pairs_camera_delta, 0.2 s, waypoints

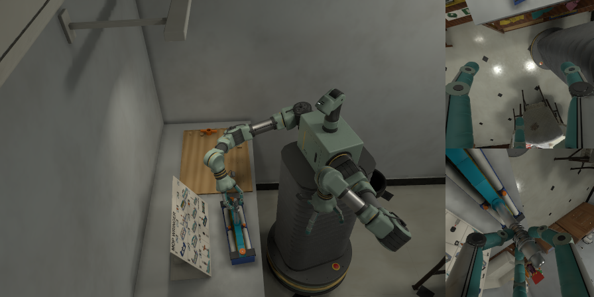R 55 262 1691, 40 88 24, 47 3 -88, 30, tips 0 -19 144, 22 12 146, -21 12 146. L 382 272 1423, 6 70 71, -30 -67 68, 142, tips 0 82 147, 71 -41 147, -71 -41 147. Base. Camera 1624, -6 -70 -71

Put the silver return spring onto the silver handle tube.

R: position x=+2 y=+32 z=+34 rotation rx=+0.0 ry=+0.0 rz=+0.1 grip=-15 thumb thumb_x=+0 thumb_y=+0 thumb_z=+0 index index_x=-9 index_y=-3 index_z=-3 middle middle_x=+10 middle_y=-2 middle_z=-3 | L: position x=+0 y=+0 z=+0 | base forward=+0 left=+0 turn_left=+0.0
